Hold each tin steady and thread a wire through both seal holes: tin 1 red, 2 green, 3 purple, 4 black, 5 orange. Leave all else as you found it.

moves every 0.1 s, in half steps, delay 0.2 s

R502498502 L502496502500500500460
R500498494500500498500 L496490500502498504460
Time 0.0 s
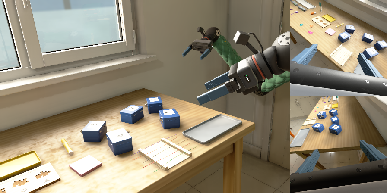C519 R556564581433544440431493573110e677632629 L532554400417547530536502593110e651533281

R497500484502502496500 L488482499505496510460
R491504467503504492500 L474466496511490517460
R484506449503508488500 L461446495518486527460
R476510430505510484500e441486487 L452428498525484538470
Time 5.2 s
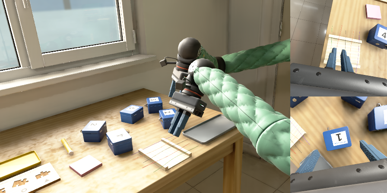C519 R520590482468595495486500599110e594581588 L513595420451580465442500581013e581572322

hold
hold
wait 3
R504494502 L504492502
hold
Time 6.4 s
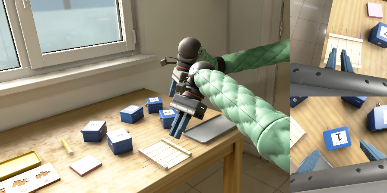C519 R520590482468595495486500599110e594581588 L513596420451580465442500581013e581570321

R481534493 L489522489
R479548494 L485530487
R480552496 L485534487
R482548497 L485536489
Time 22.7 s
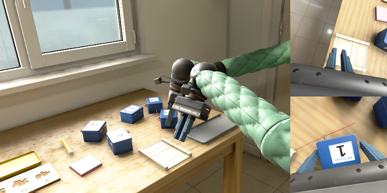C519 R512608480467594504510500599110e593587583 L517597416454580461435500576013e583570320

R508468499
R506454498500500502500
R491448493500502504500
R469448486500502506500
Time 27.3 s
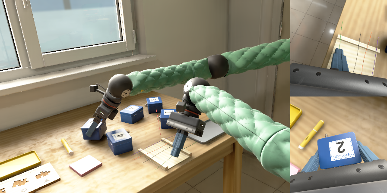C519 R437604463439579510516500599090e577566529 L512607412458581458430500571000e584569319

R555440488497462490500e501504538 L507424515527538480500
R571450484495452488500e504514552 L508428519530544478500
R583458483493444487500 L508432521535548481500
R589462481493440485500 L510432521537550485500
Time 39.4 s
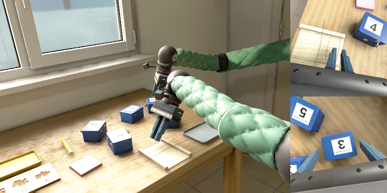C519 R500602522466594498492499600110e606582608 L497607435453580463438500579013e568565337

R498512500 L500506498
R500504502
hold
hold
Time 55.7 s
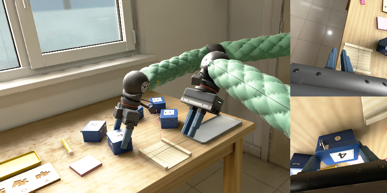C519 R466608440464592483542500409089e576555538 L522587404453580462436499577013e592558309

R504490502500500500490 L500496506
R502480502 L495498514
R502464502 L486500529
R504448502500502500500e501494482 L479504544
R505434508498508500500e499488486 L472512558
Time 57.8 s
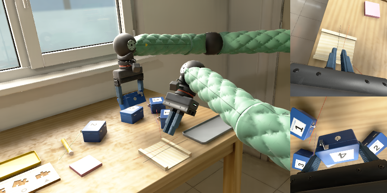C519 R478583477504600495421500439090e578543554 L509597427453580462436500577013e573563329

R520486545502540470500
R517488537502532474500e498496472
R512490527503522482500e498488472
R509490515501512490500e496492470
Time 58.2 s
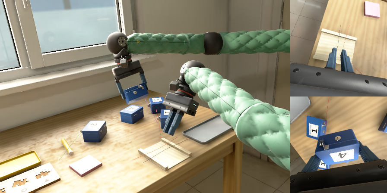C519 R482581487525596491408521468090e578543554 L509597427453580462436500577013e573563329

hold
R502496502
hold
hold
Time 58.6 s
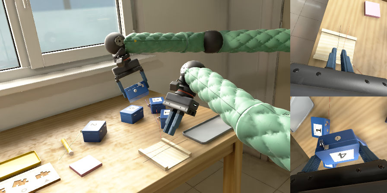C519 R483580490531595490407528476090e578541554 L509597427453580462436500577013e574563329

L500502500
L498512496500498500500
L493524492500496500500
L491532491498496500500
L489538489498496500500
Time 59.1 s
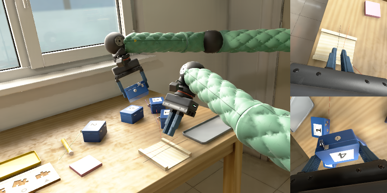C519 R483580490531595490407528475090e578541554 L509599427454580462436500577013e574563329

L489540487500496500500
L491534489
L493526492
L498512496
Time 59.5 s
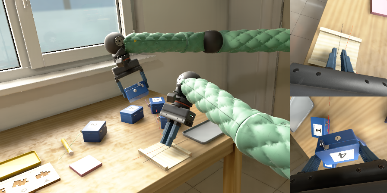C519 R482580490531595490407528475090e578541554 L506606425455580460434500575013e575566329

L500506500
hold
hold
hold
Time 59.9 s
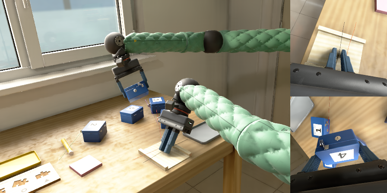C519 R482580490531595490407528475090e578541554 L505612423455580460433500574013e575568328

L502498502500500500487
hold
hold
hold
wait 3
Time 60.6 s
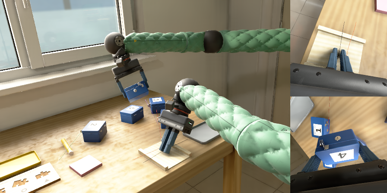C519 R482580490531595490407528475090e578541554 L505611423455580460433500574000e575568328

hold
L502492500
L502484500e496496504
L502468504502500500500e494488504
L505450514504502502500
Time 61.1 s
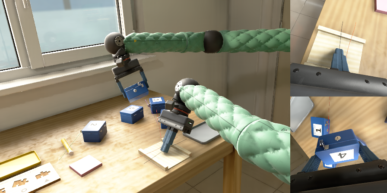C519 R482580490531595490407528475090e578541554 L505611423455580460433500574000e575568328

L508438527508504501500
L509430543514506503500
L513428561522508502500
L518432579528510504500
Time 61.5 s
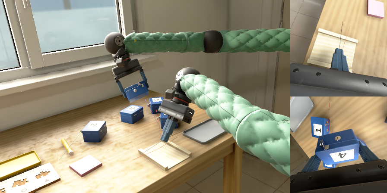C519 R482580490531595490407528475090e578541554 L505603426454581463434497575000e574565328

L521436591530510504500e478498528
L519438595533512505500e478498530
L520436597535514505500e480502528
L521440595535514505500e480510532
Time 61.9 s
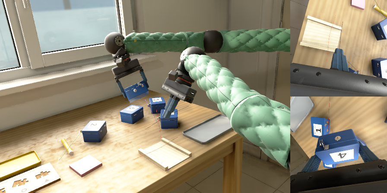C519 R482580490531595490407528475090e578541554 L509587444450585485441479578000e571563333

L522440599535512507500e479512534
L522442599535512507500
L522446597533514507500
L522446597533514507500
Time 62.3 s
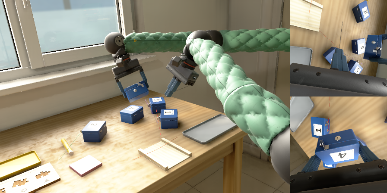C519 R482580490531595490407528475090e578540554 L513575464446583511449457575000e567562339

L517450589533512507500e483520535
L510458577529510508500e486520529
L499468558523508508500e490520525
L485480541518506505500
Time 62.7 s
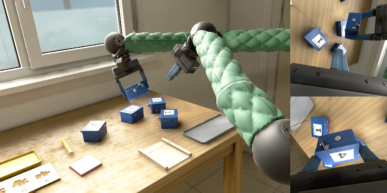C519 R482580490531595490407528475090e578541554 L516565483444575535458438566000e562565347

L476490522512504503500
L474500504
L480502498
L488500497
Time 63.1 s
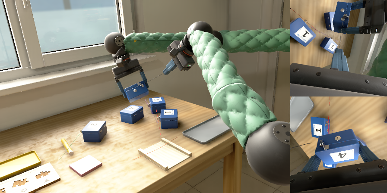C519 R482580490531595490407528475090e578541554 L513562491443569545463430560000e561568351

L496498500
hold
hold
L500496502
L498494504
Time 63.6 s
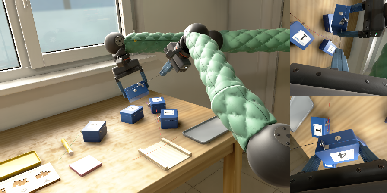C519 R482580490531595490407528475090e578541554 L510562490443569546463429560000e561569350

hold
L500496502
L498498500
L494500498
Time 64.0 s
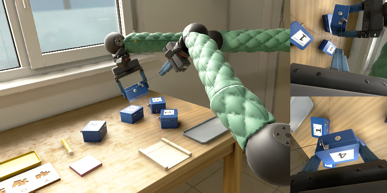C519 R482580490531595490407528475090e578541554 L509562491443569546463429560000e561569351

L490500499
L488502497500502502500
L487506493499506508500
L485512489499508514500
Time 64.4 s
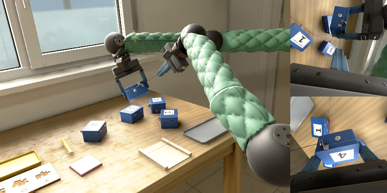C519 R482580490531595490407528475090e578541554 L507563490443569546463429560000e561569350

L481516487498512520500
L477518488498514524500
L473514488498516526500
L473512488498516524500e520514474
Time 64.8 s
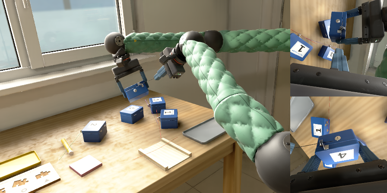C519 R483580490531595490407528475090e578541554 L503566488439562549476427564000e564571346

L473508492498516524500e518512477
L473506494500514522500e515514483
L478504498499512518500
L484500499499508514500
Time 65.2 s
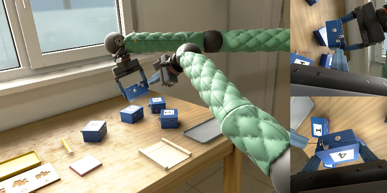C519 R482580490531595490407528475090e578540554 L496569485435552556497425566000e568574340

L492496499499504510500
hold
hold
hold
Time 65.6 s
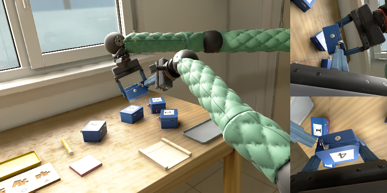C519 R482580490531595490407528475090e578541554 L493570485434546559507426567000e570575338

L502496502500500500510
L502496502500500500508
hold
hold
hold
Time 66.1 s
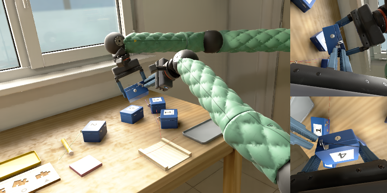C519 R482580490531595490407528475090e578541554 L493570485434546559507426566006e570575338

hold
L506494500
L513490493
L521486482500500498500
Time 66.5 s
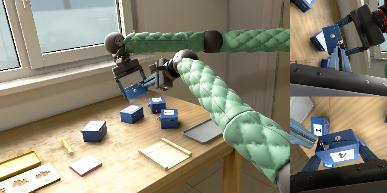C519 R482580490531595490407528475090e578541554 L493570485434546559507426566006e570575338

L530484468496498496500
R504496498502496502500 L532484453492494495500
R501496492502490502500 L533490439485490491500e519472466
R496496480506480502500 L531500429481488485500e519464466
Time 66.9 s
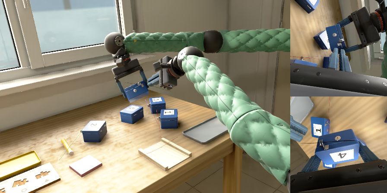C519 R482580490531595490407528475090e578541554 L497568479434549557505427568006e572573334

R490498469508468503500 L526508422477484484500
R486500455512456505500 L522514418475482484500
R484500447515446507500 L522516418473480482500
R484498443517442511500 L522518416471480482500
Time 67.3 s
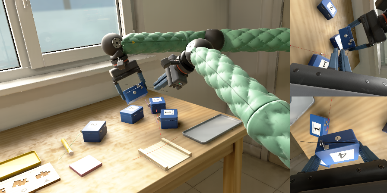C519 R480580485530595500413528460090e577539546 L503569463434562542491437577006e577566326

R485498441515440513500 L524520416471478484500
R486498443513438513500 L524522416471478486500e516482479
R486500443513438513500 L524524416471478486500
R486500443511440515500 L524524416471478488500
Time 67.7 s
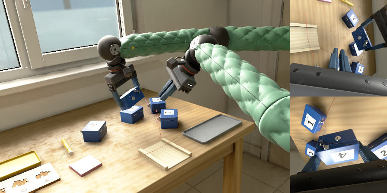C519 R476581472519596521434528430090e577534526 L507573445437576519472456585006e581562321

R487500441509438517500 L524526416471476488500
R488500445507440517500 L522528418471476490500
R490500445505440518500 L522530418469478492500
R490500445501440518500 L522530420471480492500
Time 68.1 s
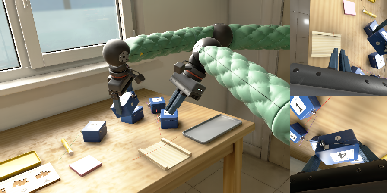C519 R472582460495594533468530410090e577531518 L511579427443582493455477586006e585559316

R490500447499440518500 L519526430475482494500
R490502449499442518500 L516518447480484496500e508498493
R492504448497442518500 L511510465486488497500
R492514454497448516500 L507504481492494499500
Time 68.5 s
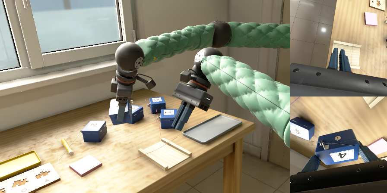C519 R469583448470591527506530405090e577529521 L515586410450581470443495582006e589559312

R496528468497460512500
R498548476497470508500
R499564486496482504500 L502496500
R500568496494492500500
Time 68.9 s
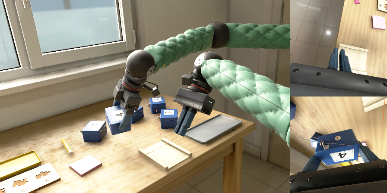C519 R467587440455588514533531411090e577531527 L516587407452580464440500580006e590558311

R502560502490498497500
R503546508483500493500
R501532510475500490500
R499520510473500488500
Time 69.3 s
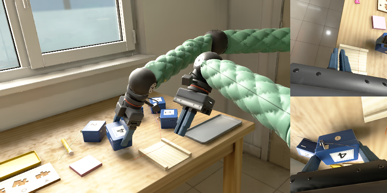C519 R466603438454588505540526412090e576539530 L516587406452580464440500580006e590558311

R499512508475500488500
R502506504479500490500
R502502504485500493500
R502500504492500497500
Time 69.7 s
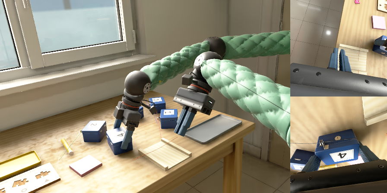C519 R466608439461591488542506409090e576547536 L516587406452580464440500580006e590558311

R502496502
hold
hold
hold
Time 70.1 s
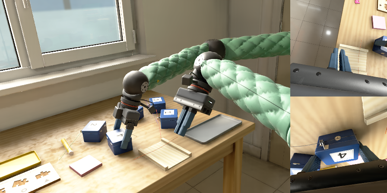C519 R466608440464592483542500409090e576550538 L516587406452580464440500580006e590558311

hold
hold
hold
R502496502498500500520 L502496502500500500507
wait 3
R506492502
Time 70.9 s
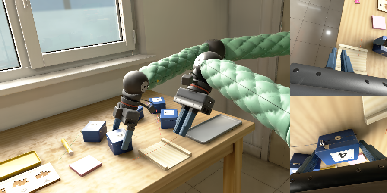C519 R465608440464592483542500409108e576550539 L516587406452580464440500580013e590558311

R508484503
R513470507500502500500
R519458511500504500500 L504496502
R521450516498512498500
